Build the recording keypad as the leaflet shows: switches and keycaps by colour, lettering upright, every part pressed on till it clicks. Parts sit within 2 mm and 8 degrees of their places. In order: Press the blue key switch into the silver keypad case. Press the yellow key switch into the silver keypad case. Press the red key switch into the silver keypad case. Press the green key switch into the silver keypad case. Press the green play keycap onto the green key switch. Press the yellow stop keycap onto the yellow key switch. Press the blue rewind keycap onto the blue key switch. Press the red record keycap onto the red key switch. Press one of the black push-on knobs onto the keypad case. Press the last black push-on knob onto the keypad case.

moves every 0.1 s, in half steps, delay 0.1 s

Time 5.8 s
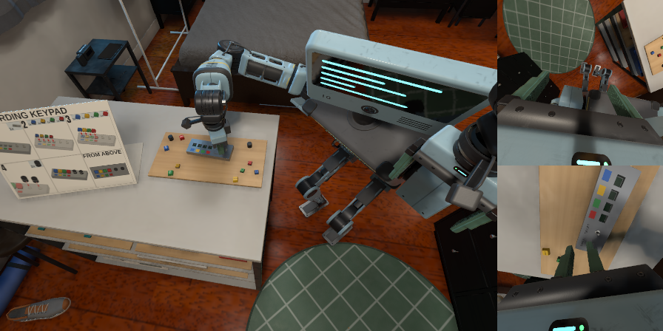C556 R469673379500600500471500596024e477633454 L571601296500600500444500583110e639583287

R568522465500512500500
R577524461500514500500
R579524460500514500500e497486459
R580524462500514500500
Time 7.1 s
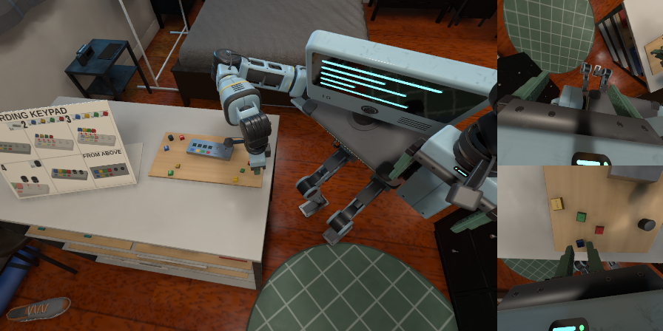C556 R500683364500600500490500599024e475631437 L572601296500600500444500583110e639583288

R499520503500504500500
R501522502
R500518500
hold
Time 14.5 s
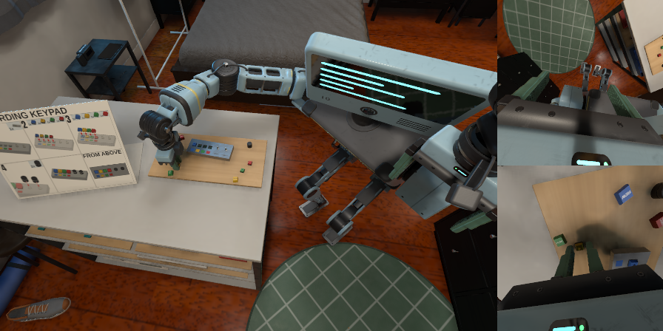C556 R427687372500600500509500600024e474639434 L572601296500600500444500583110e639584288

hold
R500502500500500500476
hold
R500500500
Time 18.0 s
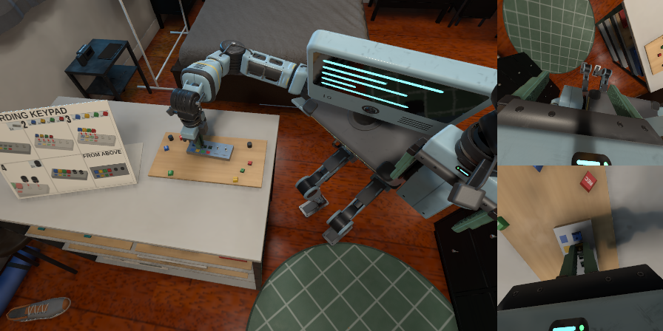C556 R447683392499600499524501597013e478639462 L572601296500600500444500583110e639583287

hold
R498516501
R500504500501500497510
R500502500502500499508
R500500500
R500498500500500500500
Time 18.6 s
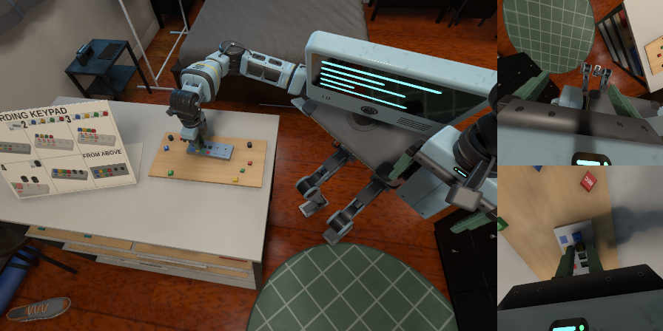C556 R446684392500600500524500597021e478639462 L571601296500600500444500583110e639583287

hold
hold
R500476500
R503456501500500500503
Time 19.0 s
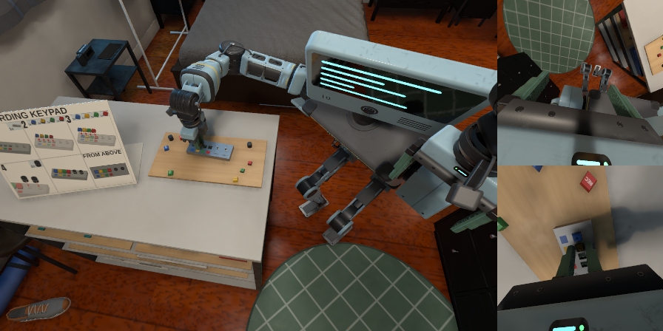C556 R446683393500600500524500597021e478639462 L571601296500600500444500583110e639583288

R516460495
R530478487
R554490477
R577498468e501486494
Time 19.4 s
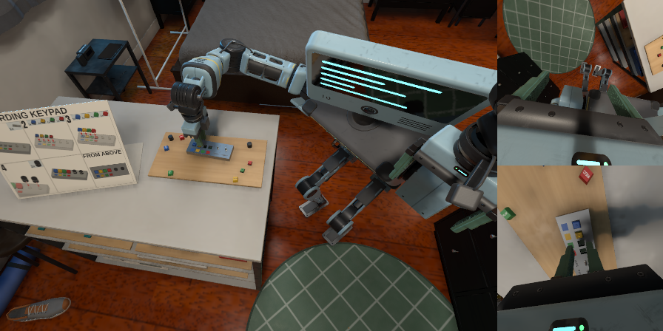C556 R451676391500600500524500597024e478636461 L572601296500600500444500583110e639583288

R593500463
R595500462
R595502462
R592500461
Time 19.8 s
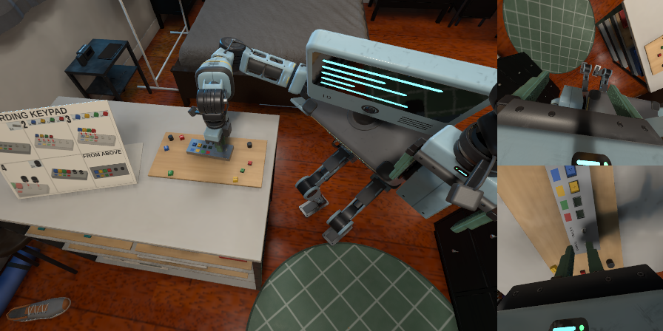C556 R468676384500600500524500597024e478634459 L572601296500600500444500583110e639583287

R592500461e496480464
R587502465e496480462
R566518473e496490469
R542532484
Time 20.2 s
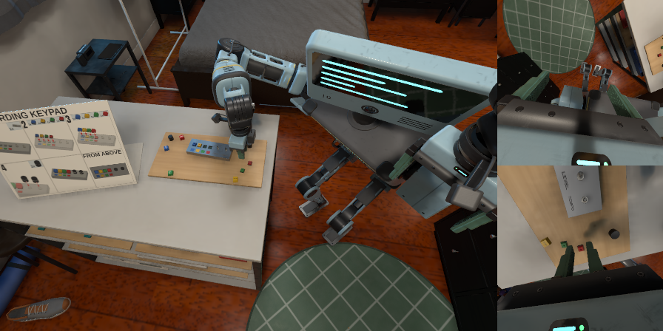C556 R490676375500600500524500597024e477630452 L572601296500600500444500583110e639583287

R519532492
R505522497
R500512500
R500504500
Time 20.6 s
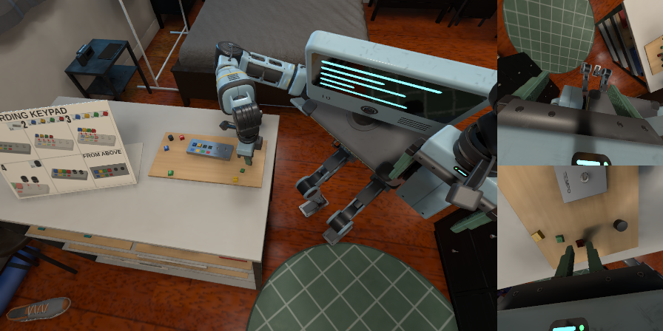C556 R494682374500600500524500597024e476631449 L572601296500600500444500583110e639583288

hold
hold
R500512500
R500522500
R500522500500498500500
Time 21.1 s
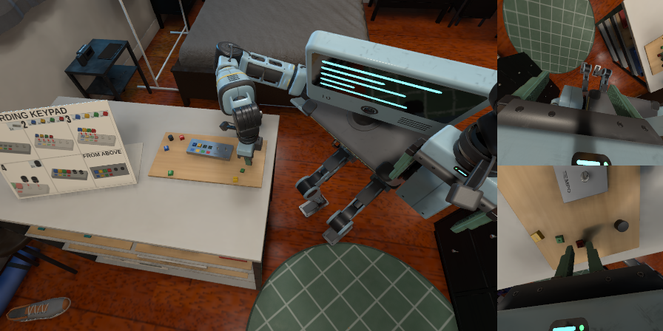C556 R494683374500600500524500597024e476632449 L572601296500600500444500583110e639583288

R500516500
R500510500
hold
hold
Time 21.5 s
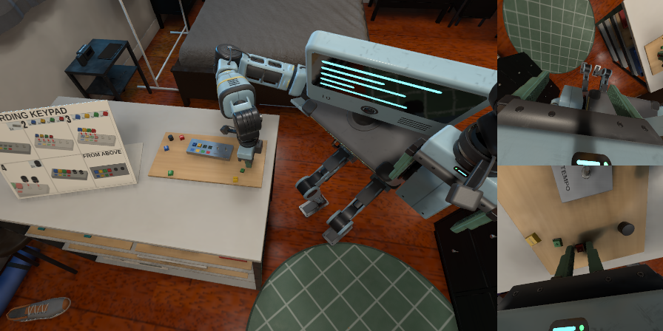C556 R494687374500600500523500597024e476634449 L572601296500600500444500583110e639583288

R500500500500500500476
hold
hold
hold
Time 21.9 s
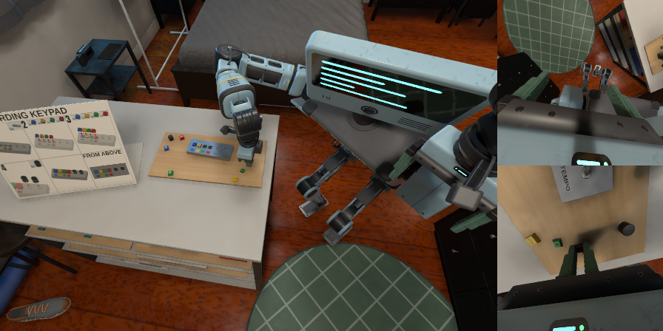C556 R494687374500600500523500597013e476634449 L572601296500600500444500583110e639583288

hold
hold
R500478500
R498454501
R487446506
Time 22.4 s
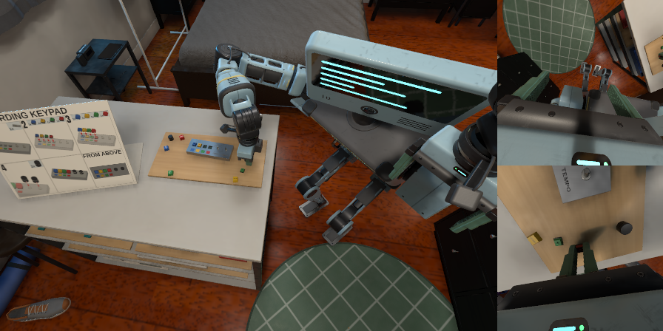C556 R494684374500600500523500597013e476633449 L571601296500600500444500583110e639583288

R468454514
R441472527e509494535
R419490537500502500500
R408500541
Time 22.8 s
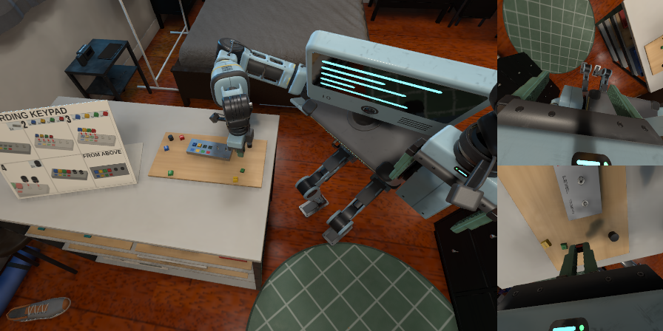C556 R484676378501600500523500597013e477631453 L572601296500600500444500583110e639583288

R406502543
R408500541
R413502538
R433512529e504508517
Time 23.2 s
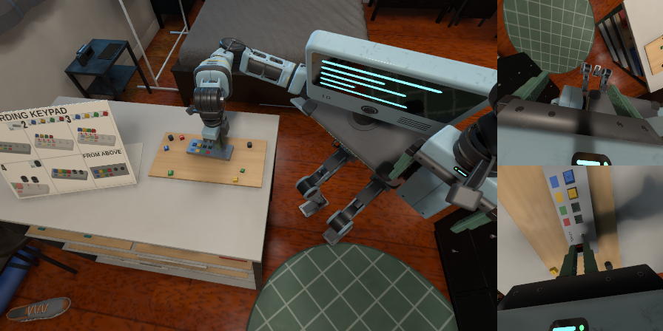C556 R467676386501600500524500597013e478635461 L572601296500600500444500583110e639583287

R455524520
R479524509
R494518502
R499508498
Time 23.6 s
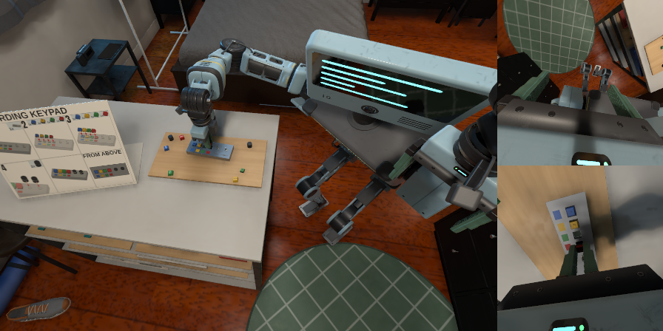C556 R456680390500600500524500597013e479637463 L572601296500600500444500583110e639583287

hold
hold
hold
R503502501
R503506501
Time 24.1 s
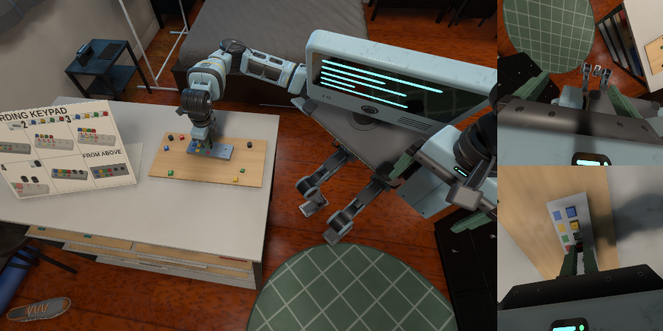C556 R456681390500600500524500597013e479637463 L572601296500600500444500583110e639583287

R500510500
R498510501
R500514500
R500516500
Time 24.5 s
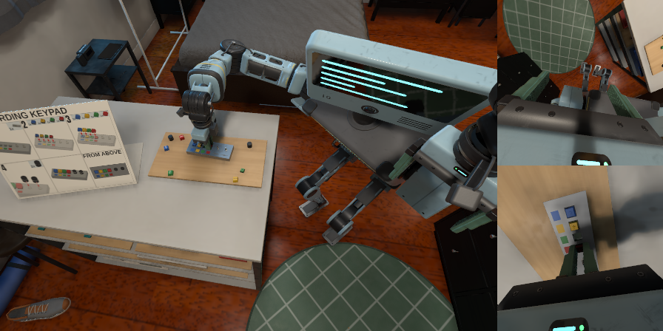C556 R456683390500600500524500597013e479638463 L572601296500600500444500583110e639583287

R500520500
R500528500
R500528500
hold
hold
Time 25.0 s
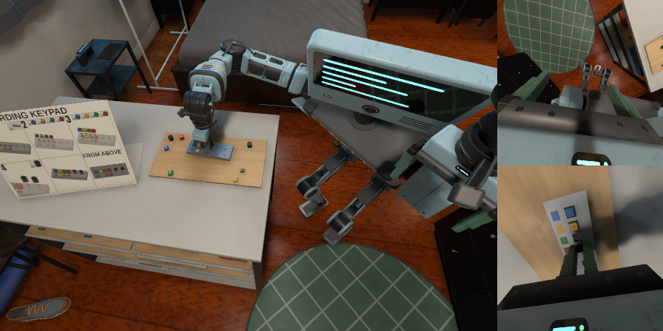C556 R456684390499600499524501597013e479639464 L572601296500600500444500583110e639583287

R500514500
R500504500502500499510
R500502500500500500508
hold
R501498502
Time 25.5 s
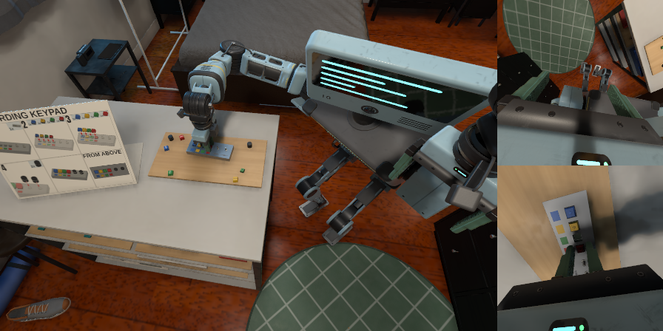C556 R456684390500600500524500597021e478639463 L571601296500600500444500583110e639583287

hold
hold
hold
R500478500
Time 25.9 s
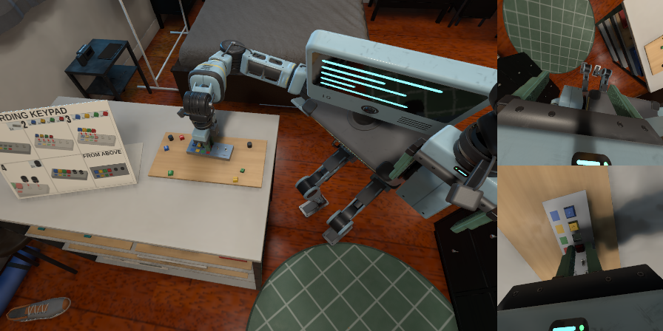C556 R456684390500600500524500597021e479639464 L572601296500600500444500583110e639583287

R502456499500500500503
R512460490e502478492
R525478479502502499500
R547492462502504499500
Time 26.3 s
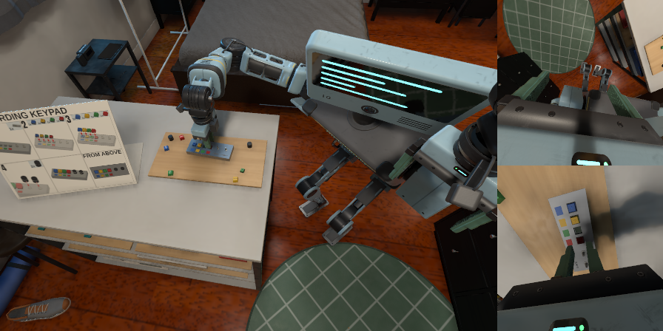C556 R458677389500600500524500597024e479636463 L572601296500600500444500583110e639583287

R564498448500504500500
R575500439500504500500
R578500437500506500500e493480452
R578502437499506498500e494478444
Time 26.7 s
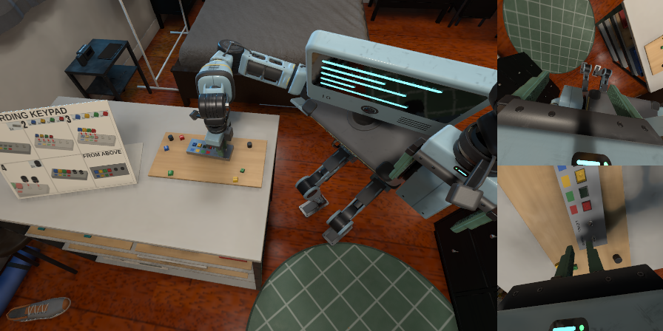C556 R472676378500600500528500596024e477633455 L572601296500600500444500583110e639583288

R573502443499504498500e495482446
R555516457e495494460
R535530473500502500500
R516532487
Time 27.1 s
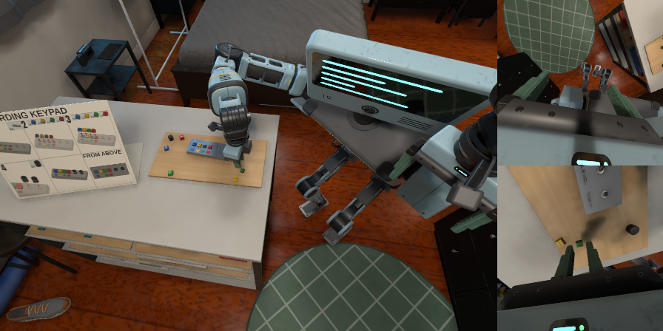C556 R486678367500600500530500595024e476630444 L572601296500600500444500583110e639583288

R504524495
hold
hold
R500500500
